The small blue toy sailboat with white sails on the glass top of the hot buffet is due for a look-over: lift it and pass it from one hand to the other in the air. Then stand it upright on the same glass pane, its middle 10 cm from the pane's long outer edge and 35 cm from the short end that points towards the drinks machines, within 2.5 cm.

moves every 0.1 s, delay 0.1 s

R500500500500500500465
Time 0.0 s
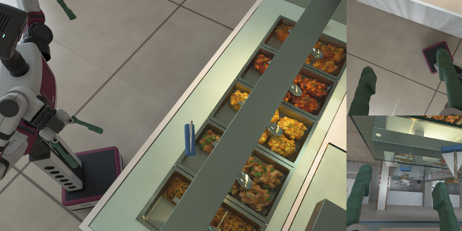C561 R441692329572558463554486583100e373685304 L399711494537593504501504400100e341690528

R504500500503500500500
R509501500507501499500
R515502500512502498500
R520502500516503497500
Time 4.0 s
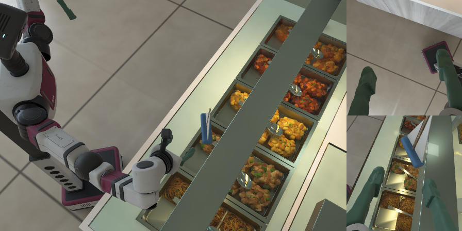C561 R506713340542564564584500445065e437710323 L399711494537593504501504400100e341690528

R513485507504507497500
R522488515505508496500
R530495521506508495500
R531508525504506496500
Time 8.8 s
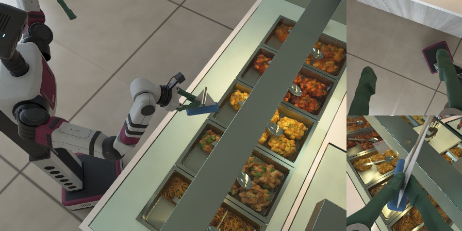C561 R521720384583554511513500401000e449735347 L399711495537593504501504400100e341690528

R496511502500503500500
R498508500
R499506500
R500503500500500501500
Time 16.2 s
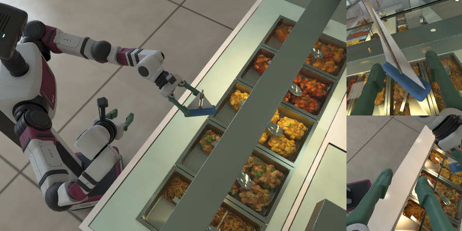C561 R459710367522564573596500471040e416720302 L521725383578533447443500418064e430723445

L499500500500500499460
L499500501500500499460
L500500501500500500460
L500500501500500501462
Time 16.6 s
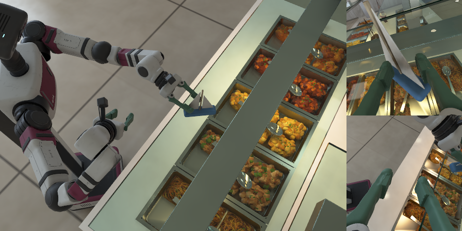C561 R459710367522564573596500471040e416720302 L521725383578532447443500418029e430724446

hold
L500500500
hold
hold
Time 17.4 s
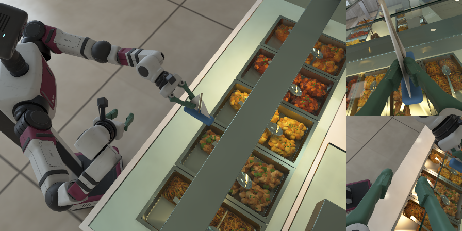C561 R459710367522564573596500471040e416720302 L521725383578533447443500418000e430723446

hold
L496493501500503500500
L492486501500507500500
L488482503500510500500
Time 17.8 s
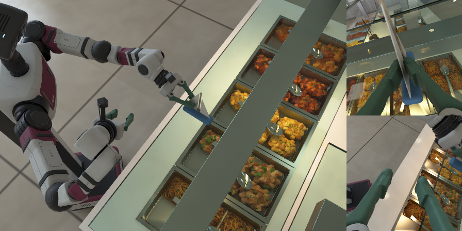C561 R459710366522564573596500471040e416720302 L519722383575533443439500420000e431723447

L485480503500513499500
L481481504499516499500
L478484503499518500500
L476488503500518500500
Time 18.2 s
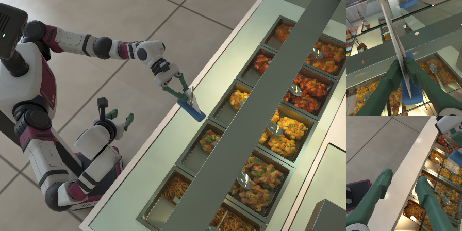C561 R459710367522564573596500471040e416720302 L513715385563532429425500434000e431723450

L474492502500518500500
L473495502500518500500
L473497502500518500500
L472499503500518501500
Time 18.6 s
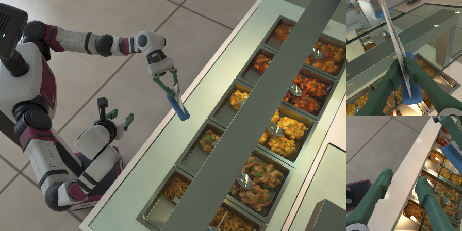C561 R459710367522564573596500471040e416720302 L500712386539532414409500459000e432724456

L471500504500518501500
L471500504500518500500
L471501504500518500500
L470503505500518500500
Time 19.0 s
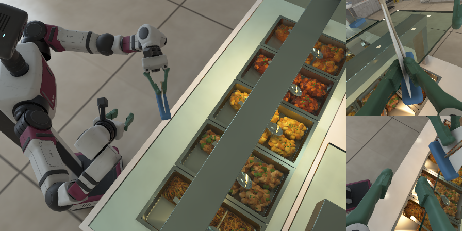C561 R459710367522564573596500471040e416720302 L487712387515532407401500485000e433725458

L470503505500518500500
L470503506500518500500
L471503506501518501500
L474503506501516501500
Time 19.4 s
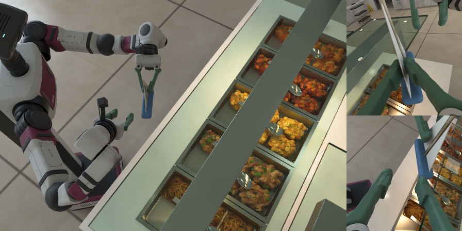C561 R459710367522564573596500471040e416720302 L476713390493532406400501508000e433726458

L478503505500513500500
L483503504500510500500
R500499501 L488501503500508501500
L494500501
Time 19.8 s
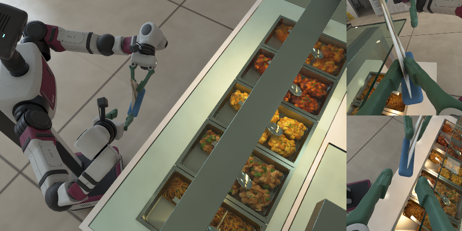C561 R459710367522564573596500471040e416720302 L467714392474532409404500527000e433726458

hold
hold
hold
R501501508
R504503515
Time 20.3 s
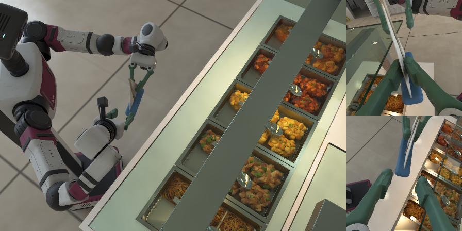C561 R459710367522564573596500471040e416720303 L466714392473532409404500528000e433726458

R506504519
R506504520
R506504521
R505504521
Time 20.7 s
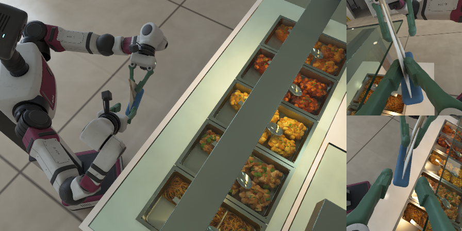C561 R462712375522564573596500471040e428726311 L467714392473532409404500528000e433726458

R504504518
R503503513
R502502509
R501501505 L499500500
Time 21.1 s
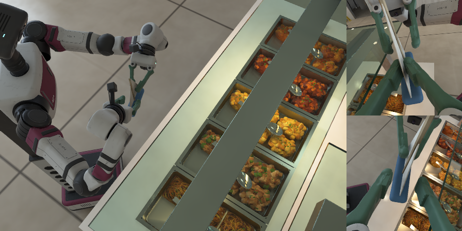C561 R464714383522564573596500471040e433729316 L467714392473532409404500528000e433726458

hold
hold
R499500500500500500460
hold
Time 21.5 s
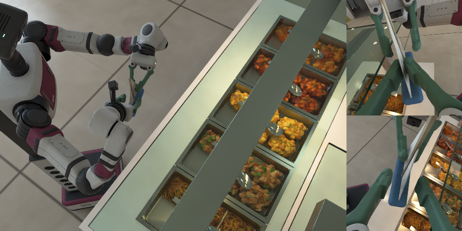C561 R464714384522564573596500471040e434729317 L466714392473532409404500528000e433726458

hold
hold
hold
hold
hold
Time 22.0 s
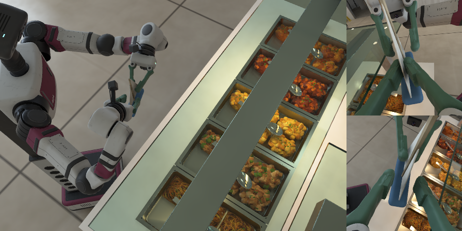C561 R464714384522564573596500471025e434729317 L466714392473532409404500528000e433726458

hold
hold
hold
hold
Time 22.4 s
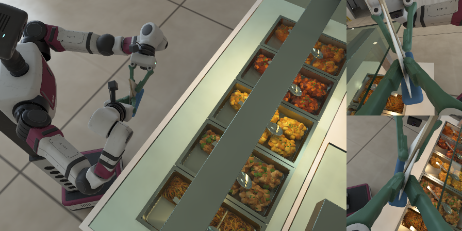C561 R464714384522564573596500471001e434729317 L466714392473532409404500528000e433726458

hold
hold
hold
hold
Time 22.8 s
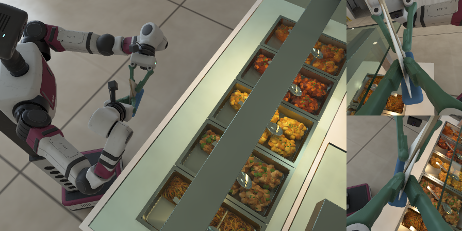C561 R464714384522564573596500471000e434729317 L466714392473532409404499528000e433726458

hold
L500500500500500499529
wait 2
L499500501
hold
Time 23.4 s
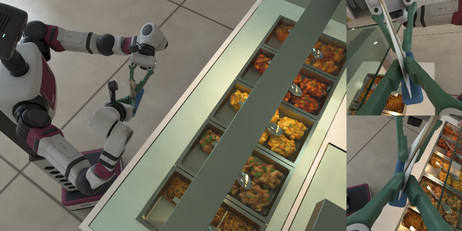C561 R464714384522564573596500471000e434729317 L467714392474532409404500528011e433726458

hold
hold
hold
L501498505
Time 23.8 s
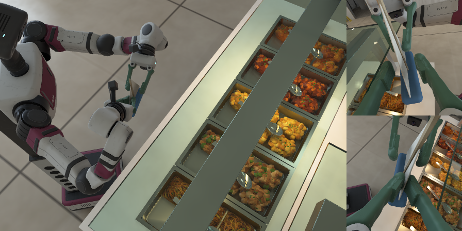C561 R464714384522564573596500471000e434729317 L466714392474532409404500528035e433726458

L504496515
R503499497500501500500 L507495526
R510498491500504500500 L509494534500501500500
R517497484500508500500 L510492537501499500500
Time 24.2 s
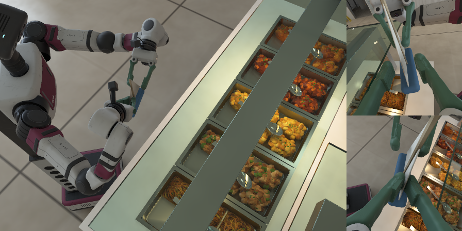C561 R465714382523564573595500470000e433728316 L469712400474532409404500528035e433722463

R522496477500511500500 L511488534504495500500
R525496470500514500500 L510487525508492501500
R528496464500516500500 L508487514509490501500
R529497461500516499500 L505489506508490501500
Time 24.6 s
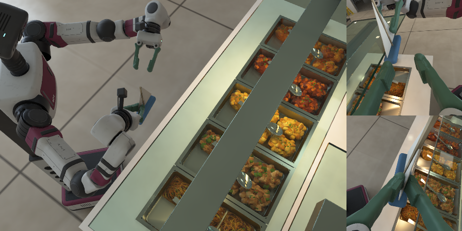C561 R476712371535564568589501454000e429725311 L474707414481539410402497520035e433714470

R529499460500516499500 L504492503507492501500
R529503461500517499500 L503495502504495500500
R529506462499517499500
R526510465499515500500
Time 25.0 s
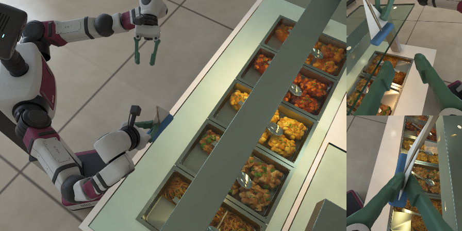C561 R488713353551564558575500434000e424723308 L475704415490546412401496509035e433712471

R523515470500513500500 L500500501500500500500
R519517476500511499500
R514517482499509499500
R509515488499506500500
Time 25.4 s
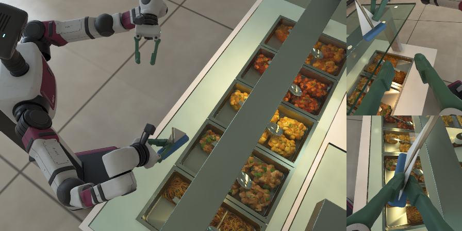C561 R498720341561564547561500421000e421725306 L476704415490546412400496509035e433712471

R504512494500503500500
R501509498
R500506500
R500503501
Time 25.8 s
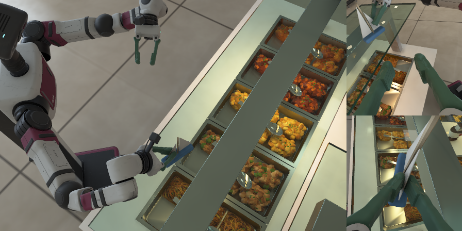C561 R500725338563564545558500419000e420727305 L475704415490546412401496509035e433712471

hold
hold
hold
R500501500500500500534
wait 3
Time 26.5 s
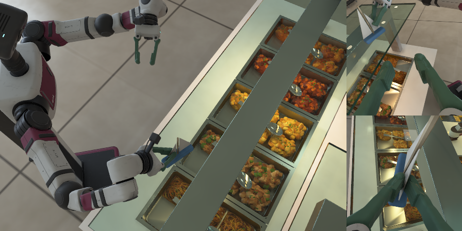C561 R500725338562564544558500419000e420727305 L475704415490546412401496509035e433712471

hold
hold
hold
hold
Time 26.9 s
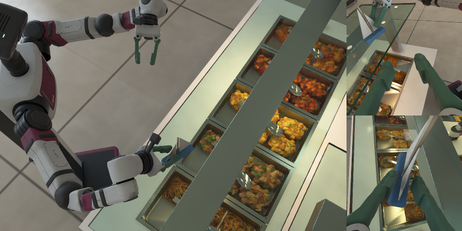C561 R500726338562564545558500419033e420727305 L475704415490546412401496509035e433712471

hold
hold
R495496497
R488489492
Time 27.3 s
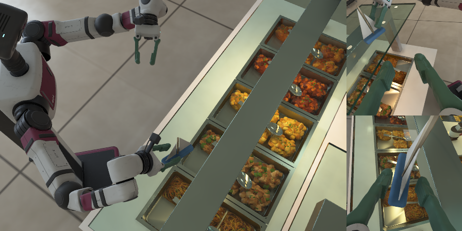C561 R500725338562564545558500419040e420727305 L475704415490546412401496509035e433712471

R479483485
R470478479
R470471480500500500530
R477463485
